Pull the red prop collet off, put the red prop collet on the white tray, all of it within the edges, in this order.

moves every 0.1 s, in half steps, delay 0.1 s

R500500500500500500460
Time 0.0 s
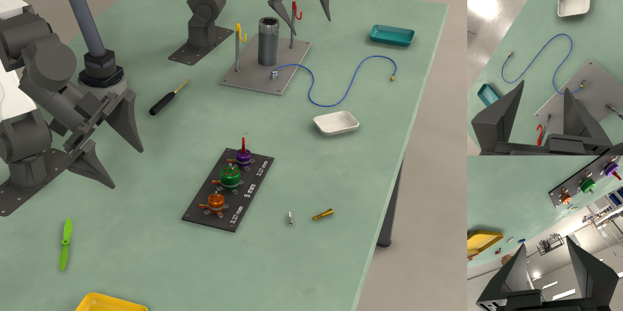C536 R460686490571567478551473582075 L543688621537589474408532479075

R511502512497492499460
R530504531493480500468
R549506557487470498500
R564506576486466499500
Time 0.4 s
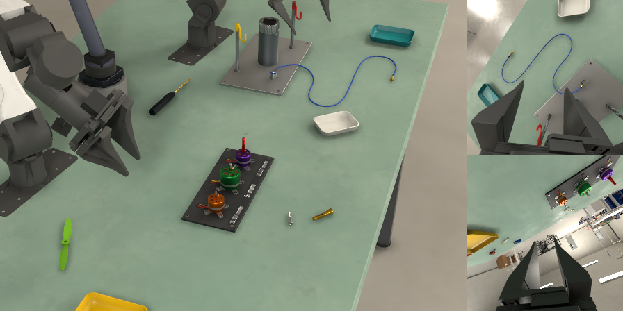C536 R464686494573566483543476587032 L543688621537589474408532479075

R572506590484464500500
R577502594483466498500
R577504594485466497500
R577508594486466499500
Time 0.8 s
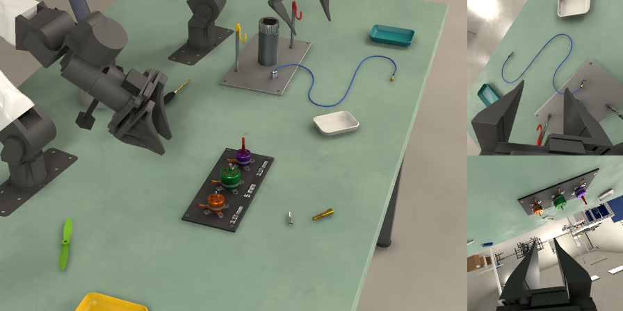C536 R475686507576564492524483596032 L543688621537589474408532479075

R577512594485466502500
R580512592484464500500
R579514586485464497500
R574520573486464496500
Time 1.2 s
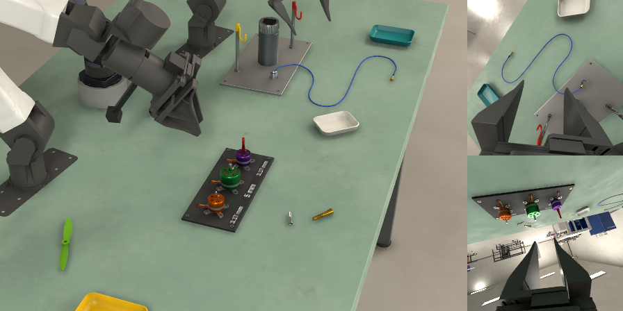C536 R488688523576565503503492600032 L543688621537589474408532479075

R559524554487468498500
R542522533489476497500
R526514517492484498500
R517504509
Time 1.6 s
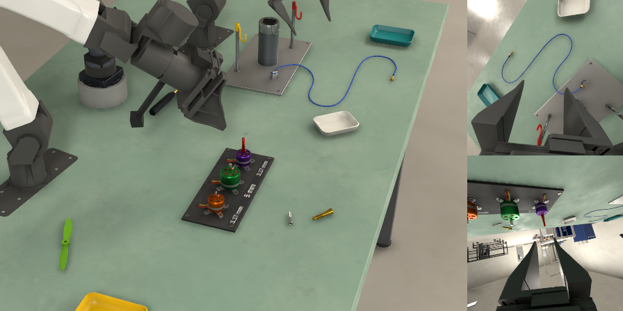C536 R497692532575565512486499599032 L543688621537589474408532479075

hold
hold
R506500503
R523522503498498501500
R538548506497498502500
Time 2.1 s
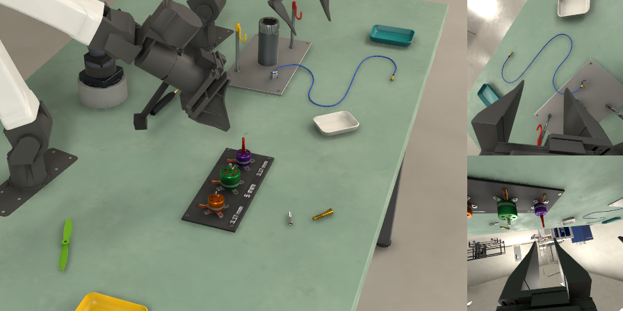C536 R498693532575565512484500599032 L543688621537589474408532479075

R548562507496498505500
R545558506496496505500
R537542504496498505500
R527526503
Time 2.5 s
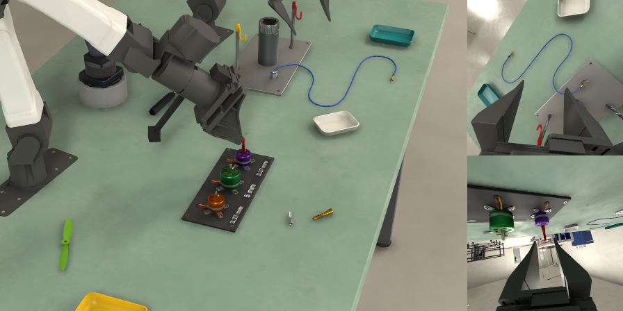C536 R504702533573567512483501599032 L543688621537589474408532479075

R518512503
hold
R507500500
hold
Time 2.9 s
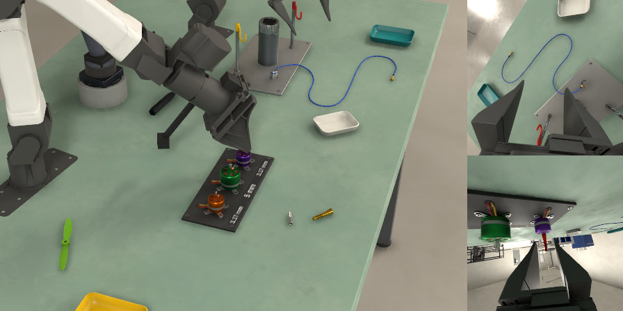C536 R507705533572568511483502598032 L543688621537589474408532479075

R505498501499498498468
hold
hold
R506498499
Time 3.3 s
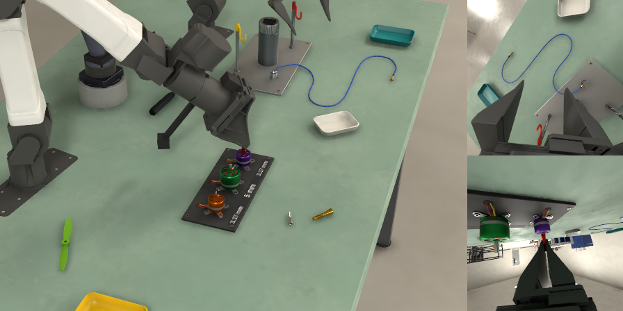C536 R507705534572568512482502598004 L543688621537589474408532479075

R506496499
R505490501
R505482504
R505468501
R505452501
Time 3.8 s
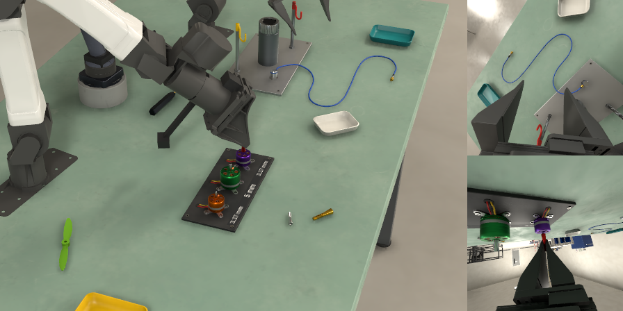C536 R507705534572569512482502598004 L543688621537589474408532479075

R505434501
R504426502
R504446502
hold
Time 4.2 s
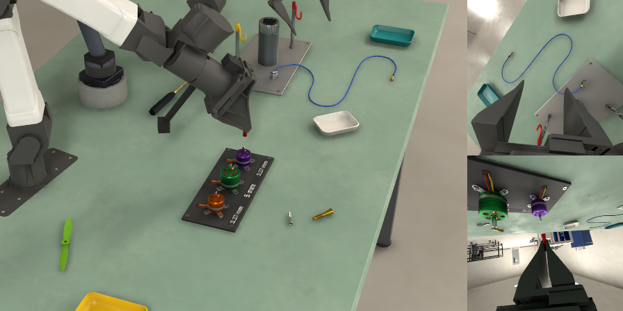C536 R508694534573567512482502598004 L543688621537589474408532479075

R498492501
hold
R505494504
R524490518
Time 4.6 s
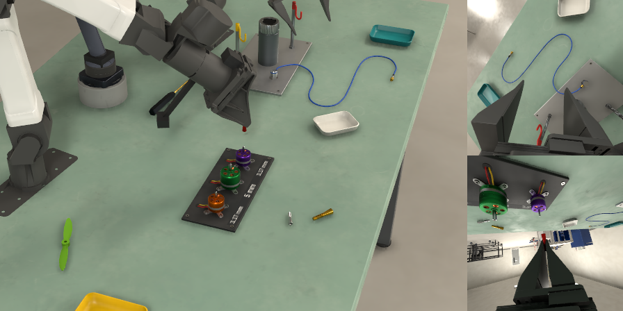C536 R507694534572568512482502598004 L543688621537589474408532479075

R547490533
R574494552500498500500
R590500564
R598504571
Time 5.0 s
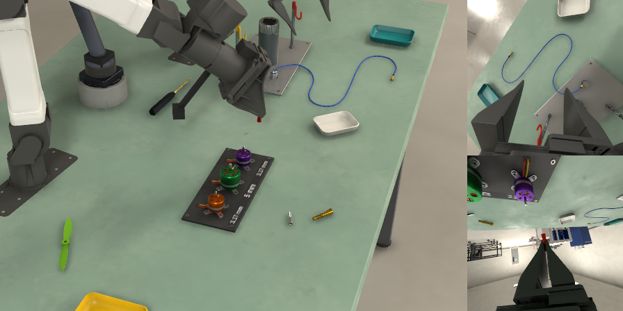C536 R516692540573567512481502598004 L543688621537589474408532479075

R600510574501498502500
R602516573
R602526573499496503500
R599538572
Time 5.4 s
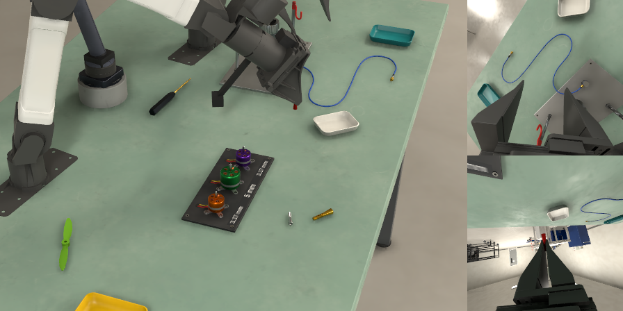C536 R533693552572568513480502598004 L543688621537589474408532479075

R593548569498496501500
R579558558
R564560547
R541554532
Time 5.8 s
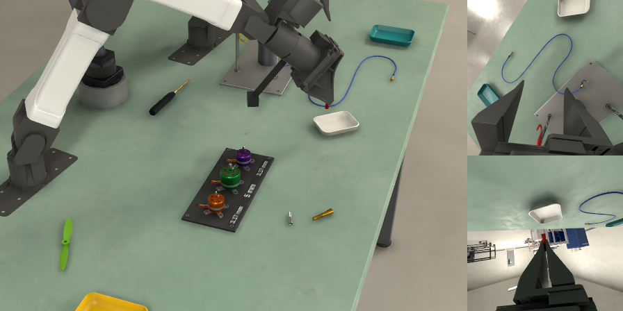C536 R550702564572568514478502598004 L543688621537589474408532479075

R525540520500498500500
R513522511
R509508508
hold
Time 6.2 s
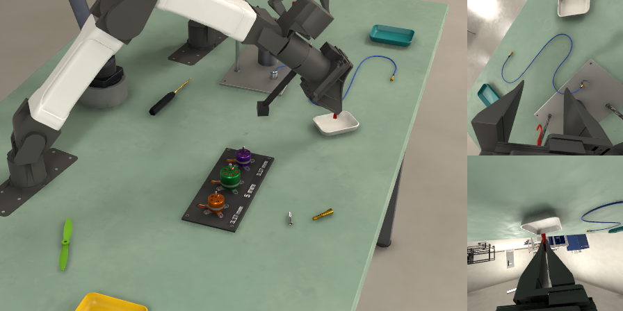C536 R553707566571569515477503597004 L543688621537589474408532479075

hold
R506514506
R508526507
R506532506
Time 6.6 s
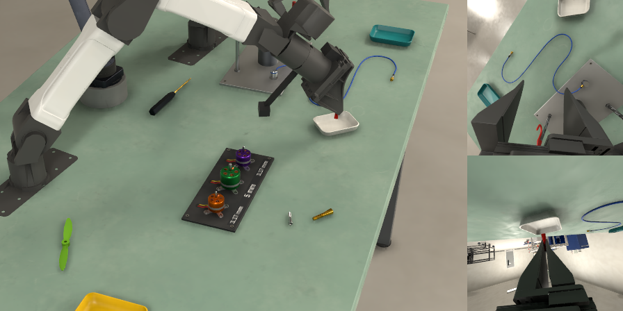C536 R553708566572568515477503597004 L543688621537589474408532479075

R503532505
R500526504
R499522503
hold
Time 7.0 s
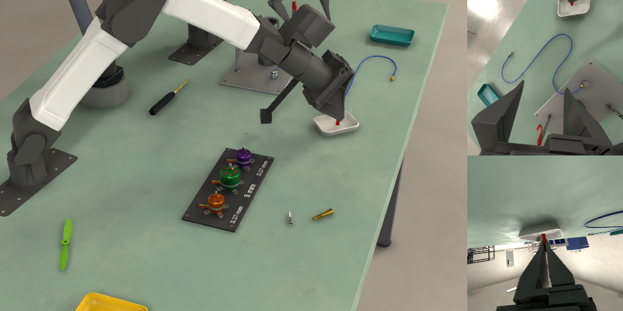C536 R554712566572568515477502597004 L543688621537589474408532479075

hold
hold
R498512501499500503528
hold
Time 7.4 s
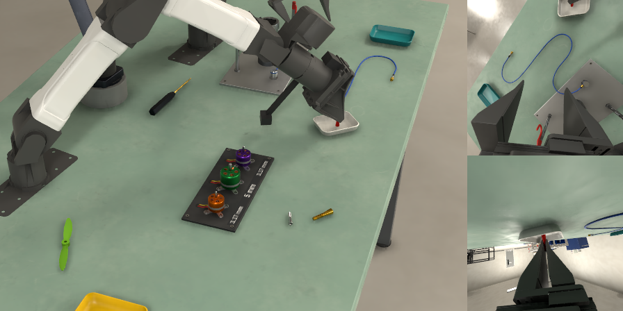C536 R554712566572568515478502597020 L543688621537589474408532479075

R498510504
hold
R499502503
R497486502
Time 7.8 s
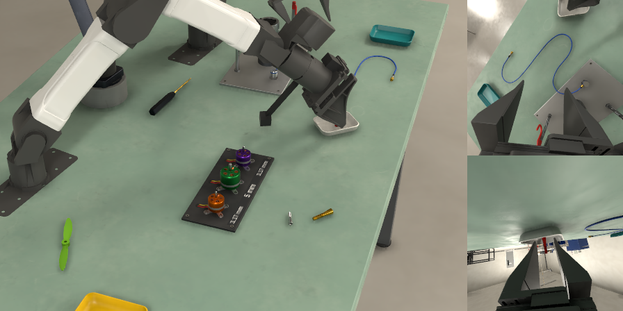C536 R554712566572568515477503597032 L543688621537589474408532479075

R493464500
R480432498
R468404497
R464398498
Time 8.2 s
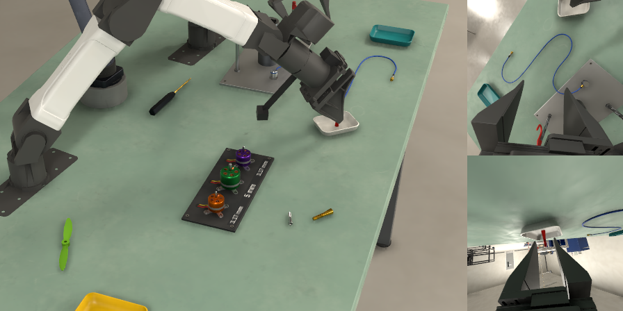C536 R551708566570570515477503597032 L543688621537589474408532479075

R463412496
R472448495
hold
hold
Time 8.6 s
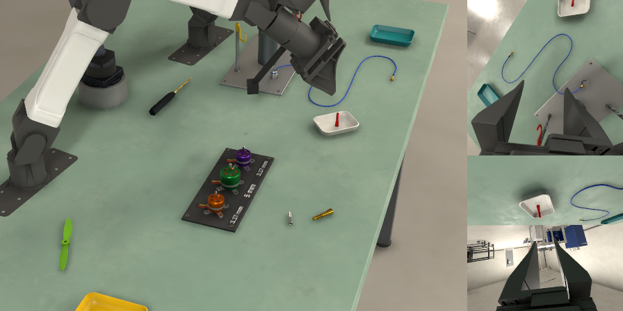C536 R547693565572568515477502597032 L543688621537589474408532479075

hold
hold
hold
hold
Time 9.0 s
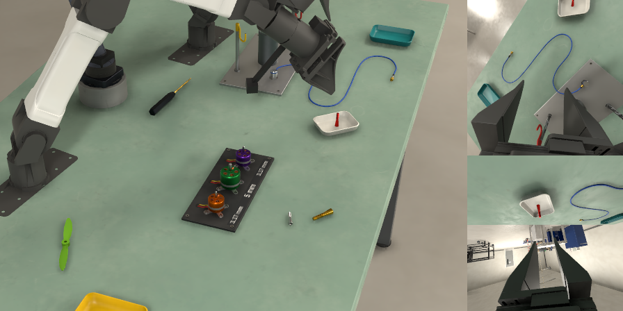C536 R547693565572568515477502597032 L543688621537589474408532479075

hold
hold
hold
hold
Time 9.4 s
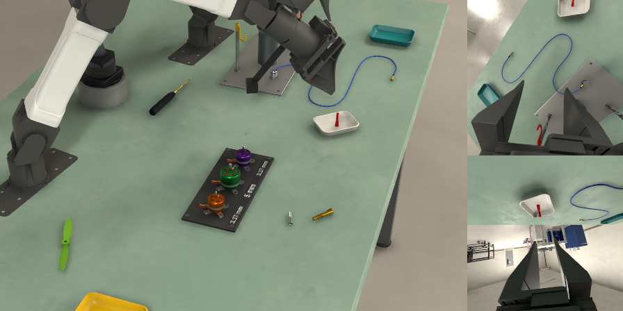C536 R547693565572568515477502597032 L543688621537589474408532479075

done
